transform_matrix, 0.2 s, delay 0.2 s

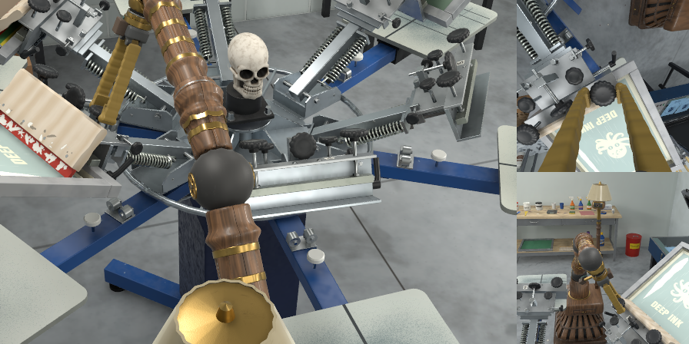R 966 153 1337, -20 45 -87, -98 -9 18, 63. Camera -746 409 2499, 73 -28 -62, -33 -94 4
matrix: -0.004 -0.981 -0.196 0.966 -0.890 -0.085 0.447 0.153 -0.455 0.177 -0.873 1.337; gripper: 0.063

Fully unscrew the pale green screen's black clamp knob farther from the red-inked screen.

matrix: 0.644 -0.742 -0.186 0.967 -0.619 -0.648 0.444 0.153 -0.450 -0.171 -0.877 1.337; gripper: 0.055
